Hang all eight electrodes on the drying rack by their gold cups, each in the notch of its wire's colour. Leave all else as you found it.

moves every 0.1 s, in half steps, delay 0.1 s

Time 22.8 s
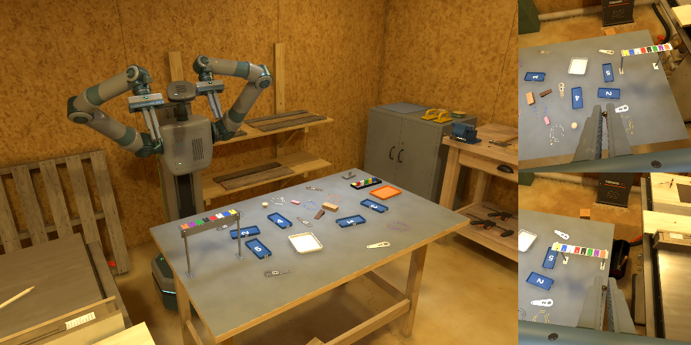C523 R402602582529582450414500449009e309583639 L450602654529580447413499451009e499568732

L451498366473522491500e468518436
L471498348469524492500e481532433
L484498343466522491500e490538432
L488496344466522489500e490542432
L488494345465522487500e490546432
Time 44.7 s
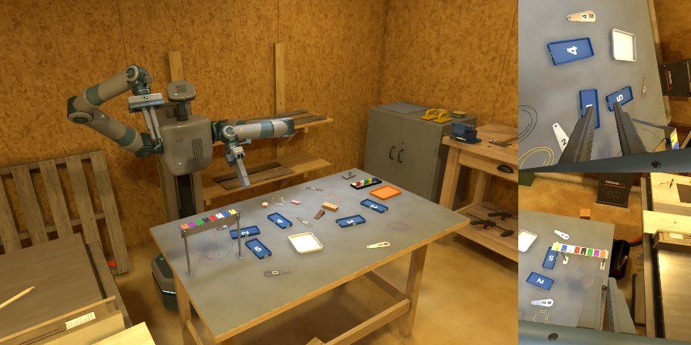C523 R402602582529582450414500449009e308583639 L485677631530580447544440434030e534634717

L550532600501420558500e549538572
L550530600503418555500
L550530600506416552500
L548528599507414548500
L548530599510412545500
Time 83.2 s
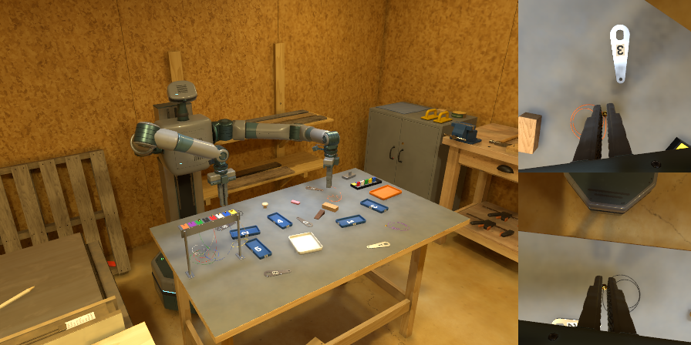C523 R452705653502600497591499541009e377601626 L589704696500600499539501592009e553653772

R500392494485574483500e475404553 L490350501495560495500e498434486
R500404494485576481500e476412554 L487362499494570493500e495428491
R500410492485576477500e476416556 L487370499495576491500e495424495
R500412492487574475500e472422557 L485378500495578489500e491424498
R499412490488574472500e471424560 L485380498494578487500e489426499
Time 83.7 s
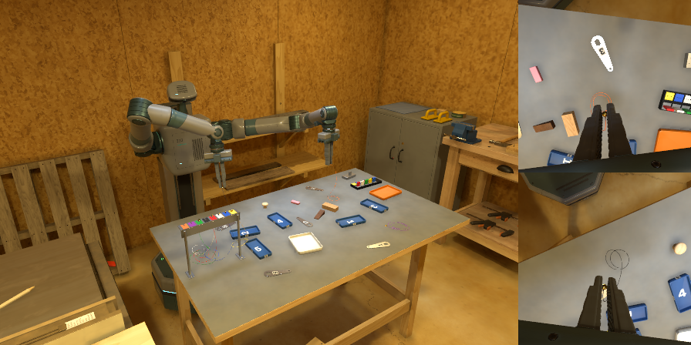C523 R452682651510598482598487487009e371580639 L587673696504600493579501562009e553637772

R499412488490574470500e469428562 L485382498494578487500e487426497
R496412487491572467500e468432565 L484382496496578487500e484424496
R496412487492570463500 L487382497496578485500e481418497
R496410487493570460500 L486382495497578482500e478418494
R496408487495570460500 L482382495497576482500e474418495
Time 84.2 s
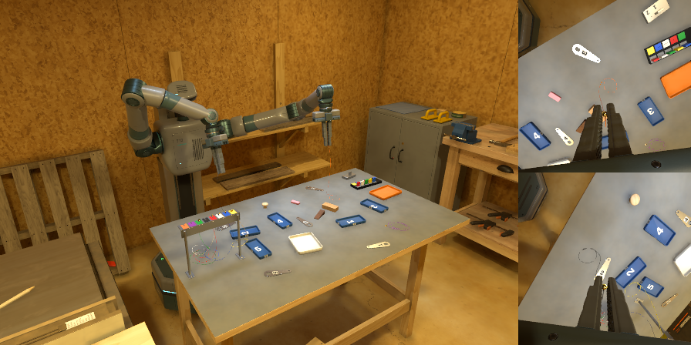C523 R453663648520592467571463440009e362565653 L584647695508599486600493506009e549620773

R496408487495568458500e466460551 L477384492499576480500e471420491
R496410485496566455500e466472536 L470386490499576480500e471424491
R496410485497566453500e466482520 L461390486500576477500e468428490
R495408483501564450500e464488512 L447396481500576477500e468434490
R493410483500562448500e466496499 L436404478499576475500e467436494
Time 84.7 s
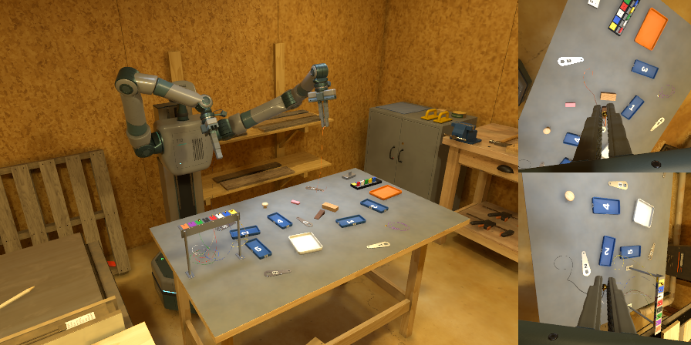C523 R452643645528583452516446417009e353558662 L578622692512597479584479450009e542603771

R492410479502560446500e465496499 L422414474501576475500e468444498
R491412475503558443500e467502493 L410426469501576475500e474454495
R487414468505556443500e465502493 L402444467503576474500e481468493
R485416463504554441500e466510480 L395458465503574472500e485478492
R483420453506552438500e462510483 L390470464503574472500e490484492
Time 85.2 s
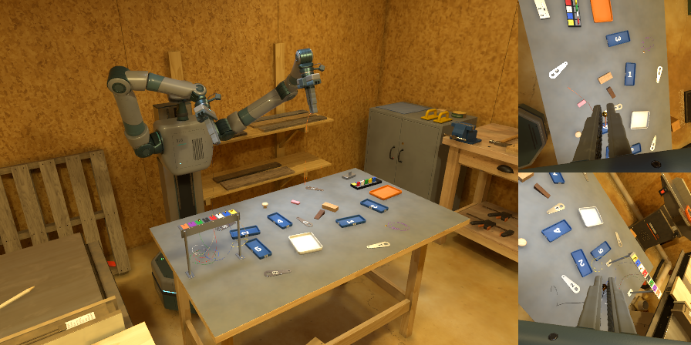C523 R451623639536571439457455422009e345558660 L561606686517594472537468413009e537593771

R479424446505550436500e462518473 L388480462504572470500e490486488
R473426431505546434500e454524463 L386488463504572470500e491488484
R468430415501540435500 L384492462506572469500e490486480
R463438388495530443500 L384496462508572469500e489486474
R457448369488520456500 L384496462507572467500e485482469
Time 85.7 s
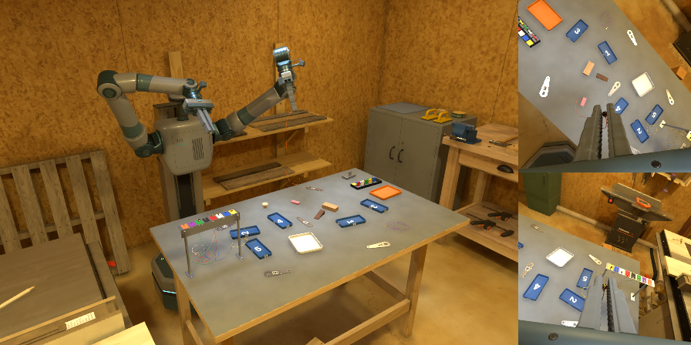C523 R446607624543554427418489444009e333563653 L536602677522591465477470408009e534589768

R454464355488510472500 L381496460507570467500e482480465
R452480349489504484500 L377496459507568467500e477476461
R454496347 L368496458507564465500e470472452
R460510347 L359496456505558465500e462466444
R474534354 L351496456502548470500e452458439
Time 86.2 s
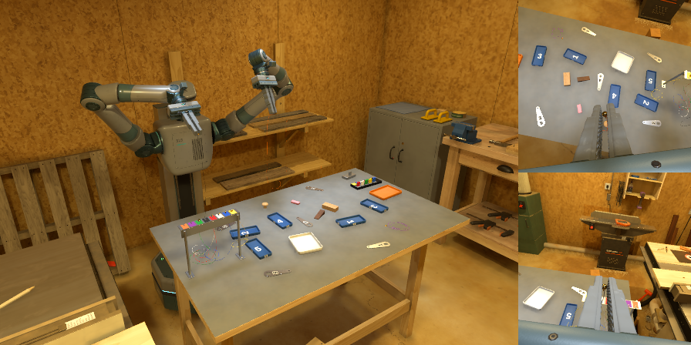C523 R437602592546542422414501449009e320575642 L509602668526587458428488432009e528583759

R492562365 L347498455500536477500e440454432
R511598391 L345498456498522486500e428450428
R526624420 L346498453496512493500e419450425
R525644449498500501500 L356498459495504497500e418454427
R521654471 L372498465e422462434
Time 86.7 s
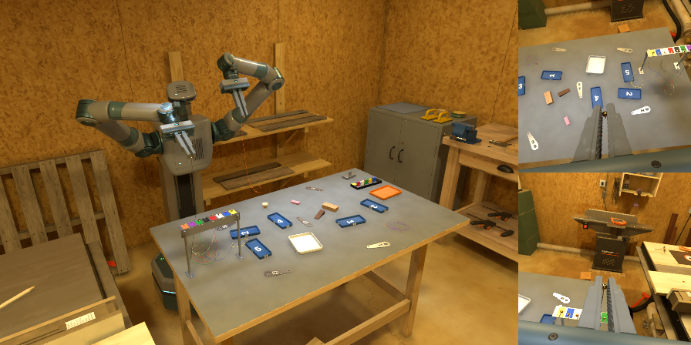C523 R437620565546541421414501450009e323589629 L476602657529583452414500449009e512572744

R513658486 L406498474498500499500e439474451
R509656493 L438498484
R507644496e522582452 L469498494
R505626496e518576460
R504594499e517556472
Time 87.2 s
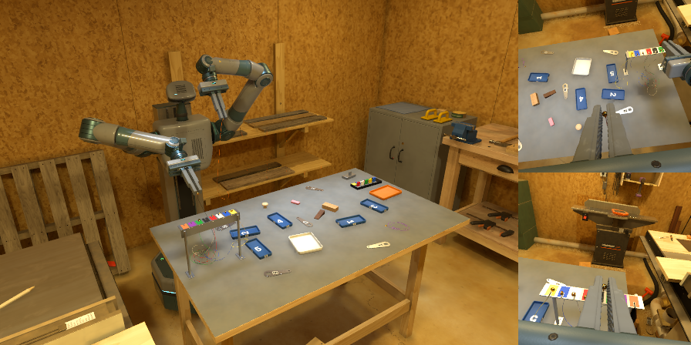C523 R440655561546541421414500450009e327606618 L458602652530582451414501449009e502567737

R502562501e514540482 L501498504499502502500
R501530502e512520490
hold
L501500504500500500500
R501498504
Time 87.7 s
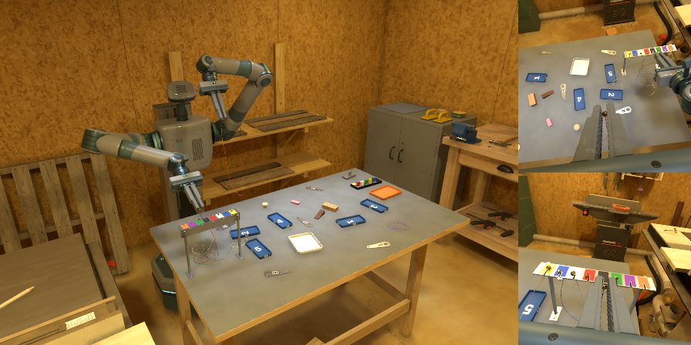C523 R440666561546541421414500450009e329611616 L458602652529582450414500450009e503568737

hold
hold
hold
R501496504 L501498504
R503496503 L502500506
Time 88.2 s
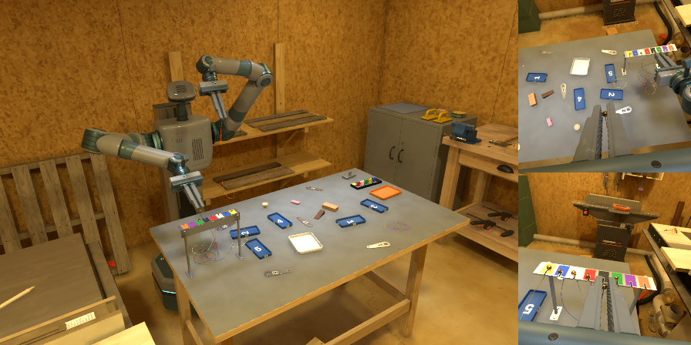C523 R440666561546541421414500450009e329611616 L459602652529582450414500449009e503568737

hold
hold
R501498504
hold
hold
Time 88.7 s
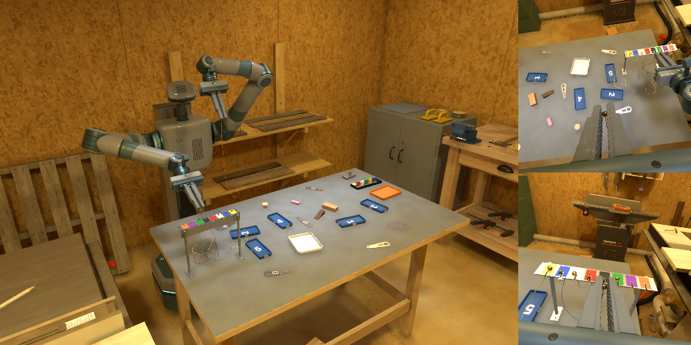C523 R441666561546541421414500450009e329611616 L459602652529582450414500450009e503568737

hold
hold
hold
hold
R506504490
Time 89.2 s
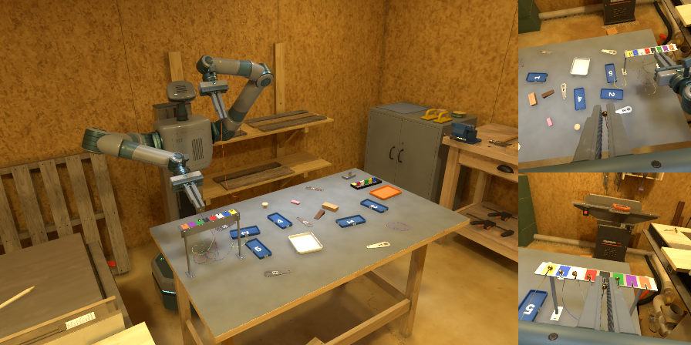C523 R441666561546541421414500450009e329611616 L459602652529582450414500450009e503568737

R513510480
R517514472
R517512472
R516506477
R515500479e520504497
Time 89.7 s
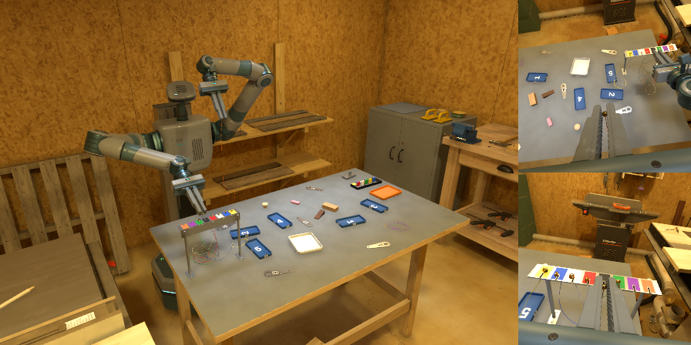C523 R444668556546541421414500450009e332614615 L459602652529582450414500449009e503568737

R512498482e518504497
R510498483e518504497 L501498504
R509500487e513506496
R506502490e513506496
R503502497e510506497
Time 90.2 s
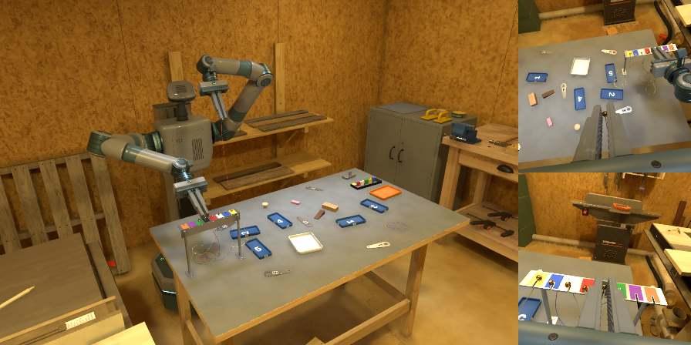C523 R446669552546541421414500450009e335614614 L459602652529582450414500450009e503568737

Re508506498
hold
R501498502
hold
R501498502
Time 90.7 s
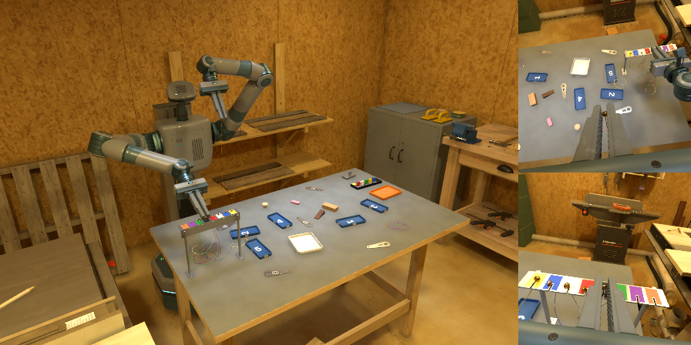C523 R446669551546541421414500450009e335614614 L459602652529582450414500449009e503568737

hold
hold
hold
hold
hold
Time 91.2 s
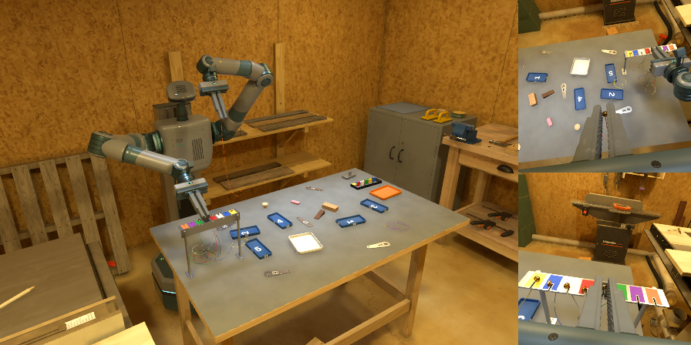C523 R446669551546541421414500450009e335614614 L459602652529582450414500450009e503568737

hold
hold
hold
hold
hold
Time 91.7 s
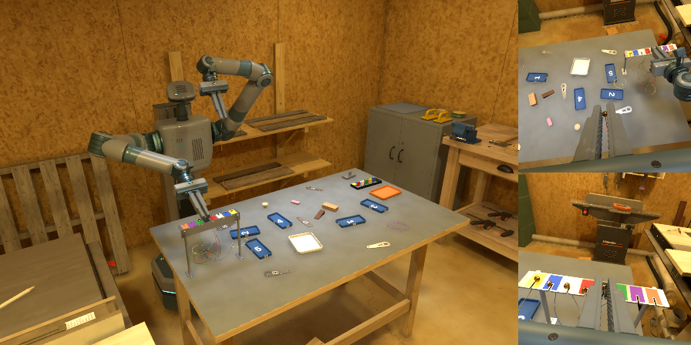C523 R446669551546541421414500450009e335614614 L459602652529582450414500450009e503568737

hold
hold
hold
hold
hold
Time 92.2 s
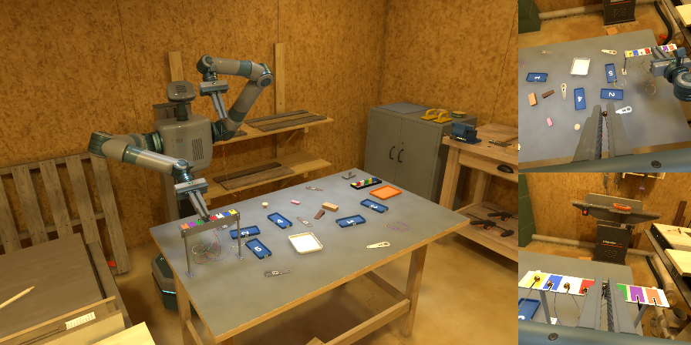C523 R446669551546541421414500450009e335614614 L459602652529582450414500450009e503568737

hold
hold
hold
hold
hold
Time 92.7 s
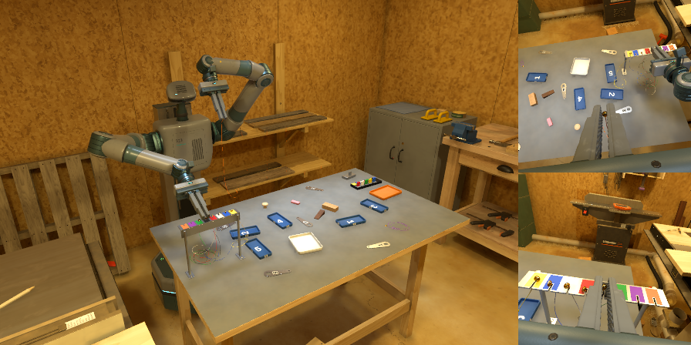C523 R446669551546541421414500450009e335614614 L459602652529582450414500450009e503568737

R501498502499500498506
hold
hold
hold
R499498504
R494496514
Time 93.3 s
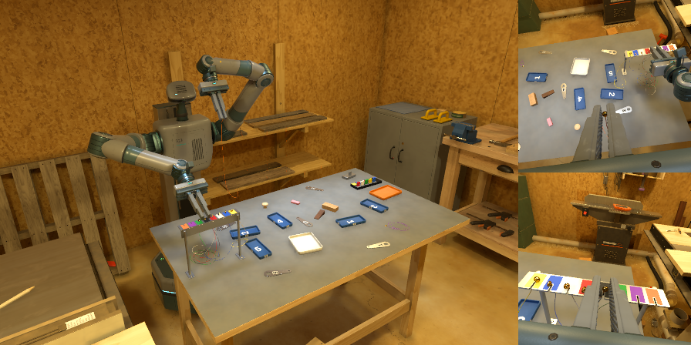C523 R447669551546541421414501450015e335615614 L459602652529582450414500450009e503568737

R485490527
R472474549e476478511
R457454568e460464519
R428440576e429458528
R397436570501500502515e396468535
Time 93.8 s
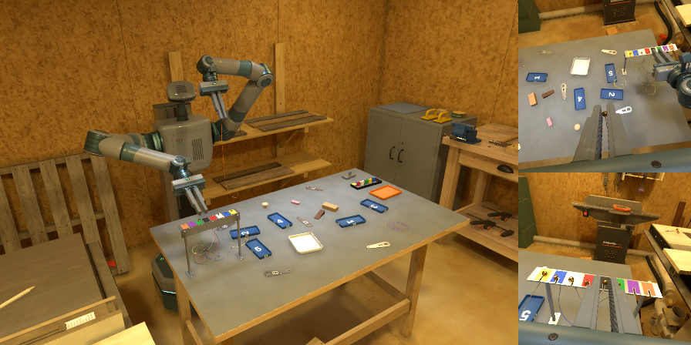C523 R441665560546540421414501450015e327610617 L459602652529582450414500450009e503568737

R369450543e362506534
R353466518e344536537
R354482499
R370484494
R401490496
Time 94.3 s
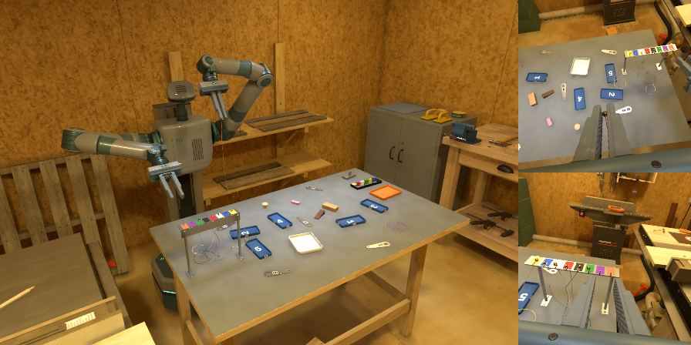C523 R412656566546541421414500449030e294615626 L459602652529582450414500450009e503568737

R435492499
R467494501
R488496501
Re502494501
hold
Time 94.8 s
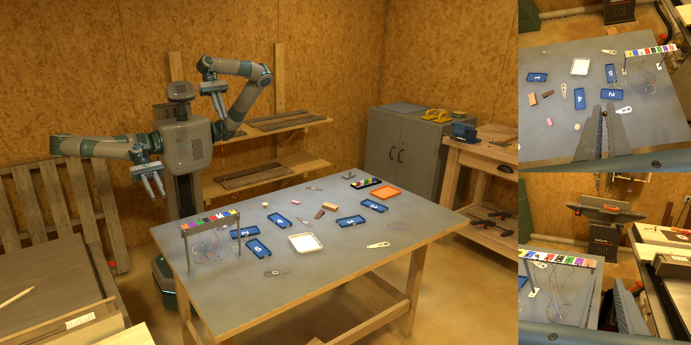C523 R401655566546541421414500449030e286619630 L459602652529582450414500449009e503568737

hold
hold
hold
B505503497
B514508491
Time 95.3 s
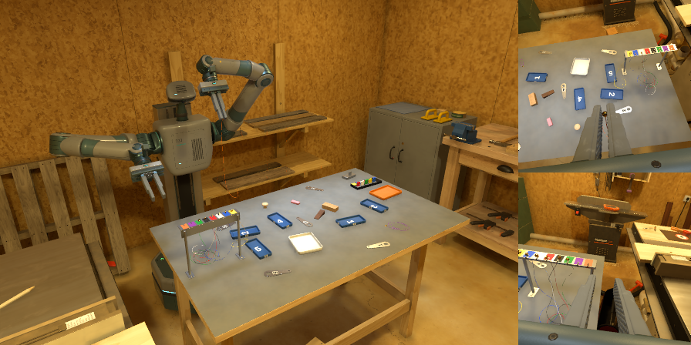C523 R400655566546541421414500450030e286618630 L459602652529582450414500450009e504568737

B526514484
B536519477
B545523472
B551526468
B555528466
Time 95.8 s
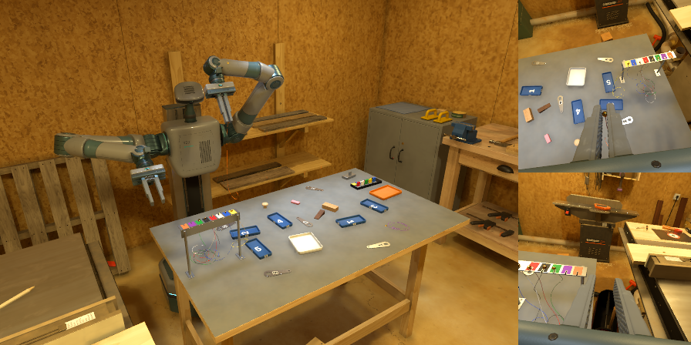C523 R403655552539541417409500458030e294618626 L469602633524582448409500457009e520568714

B556529464
B555528465
B552527467
B546524471
B537520476
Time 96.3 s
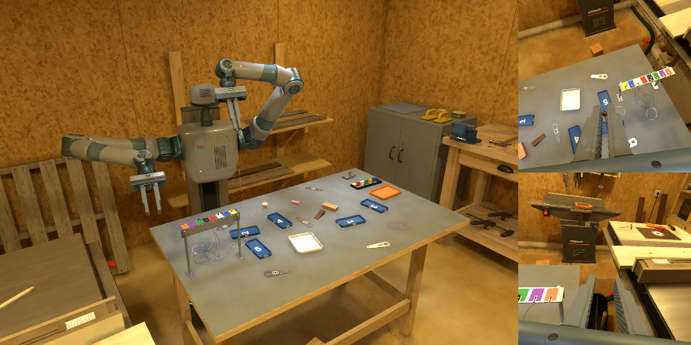C523 R403655534528541413405500469030e304618621 L478602605517582446405500469009e540568680

B527514483
B517509490
hold
hold
hold
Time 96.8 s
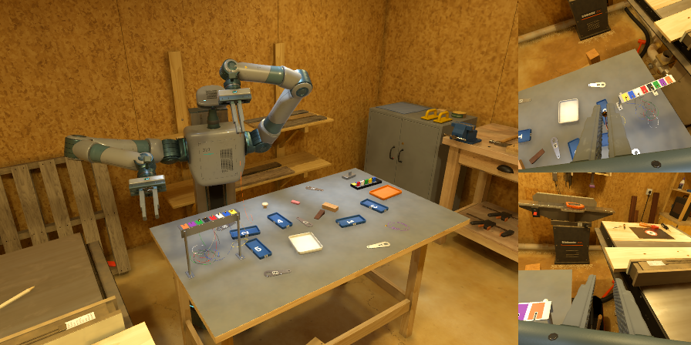C523 R402655529525541412404500473030e307618620 L480602598516582445404500472009e544568670

hold
hold
hold
hold
hold
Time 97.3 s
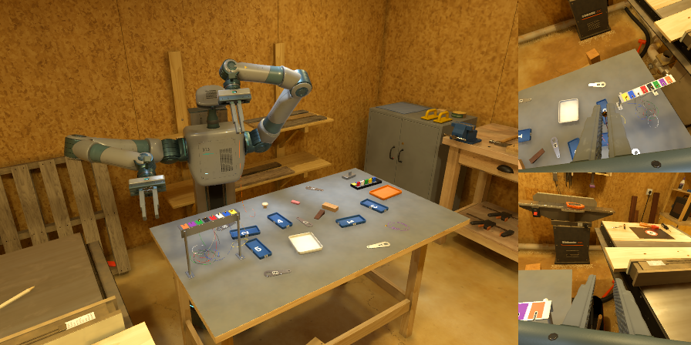C523 R403655529525541412404500472030e307618619 L480602598516582445404500472009e544568670

hold
hold
R502498501 L502500501
hold
hold
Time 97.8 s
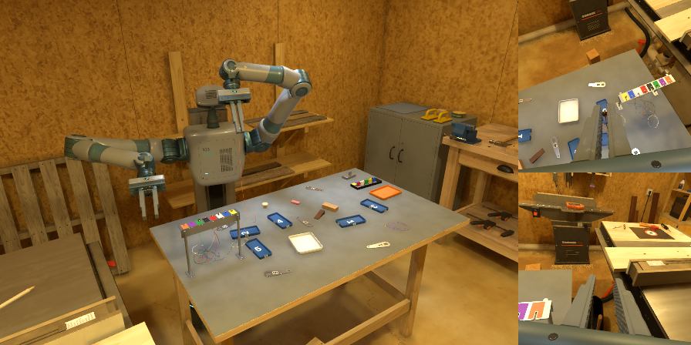C523 R403655529525541412404500472030e307618619 L480602598516582445404500472009e545568670

Le501506489
Le503520474
Le507532457
Le506542446
Le503544443
